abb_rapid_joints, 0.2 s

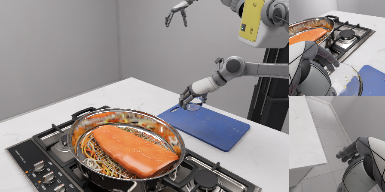R joints 93 79 -73 130 -106 76 -104, 499 -201 374, 0 0 -100, 100 0 0, 104, tips 9 -10 133, 25 112 135, 7 113 135, -11 113 131. L joints -10 71 -13 124 41 -43 68, 517 428 140, 12 -40 -91, -96 -28 0, 89, tips 9 9 133, 25 -96 135, 6 -96 136, -11 -90 131. Torso joints 918. Camera 745 1274 578, -2 -90 -44, -100 2 1
T_ROB_R: MoveAbsJ [92.7,79.1,-73.3,130.0,-106.4,76.3,-104.2], vmax, fine, tool0;
T_ROB_R: g_MoveTo 103.7;
T_ROB_R: Set_thumb [8.8,-10.0,133.1];
T_ROB_R: Set_index [24.9,112.2,134.9];
T_ROB_R: Set_middle [6.5,112.7,135.3];
T_ROB_R: Set_ring [-11.4,113.1,131.3];
T_ROB_L: MoveAbsJ [-9.7,70.6,-12.6,123.9,41.0,-43.3,67.8], vmax, fine, tool0;
T_ROB_L: g_MoveTo 89.3;
T_ROB_L: Set_thumb [8.9,9.3,133.2];
T_ROB_L: Set_index [24.9,-96.1,135.4];
T_ROB_L: Set_middle [6.4,-96.1,135.6];
T_ROB_L: Set_ring [-11.3,-90.0,131.3];
Set_torso [917.6];

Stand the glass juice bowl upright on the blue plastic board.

T_ROB_R: MoveAbsJ [92.7,78.9,-73.4,129.8,-106.5,76.3,-104.3], vmax, fine, tool0;
T_ROB_L: MoveAbsJ [-17.0,65.5,-12.1,122.9,42.3,-31.9,64.6], vmax, fine, tool0;
T_ROB_L: g_MoveTo 74.0;
T_ROB_L: Set_thumb [8.9,-5.4,136.4];
T_ROB_L: Set_index [23.9,-86.0,135.9];
T_ROB_L: Set_middle [6.9,-91.3,135.8];
T_ROB_L: Set_ring [-11.4,-88.1,131.0];
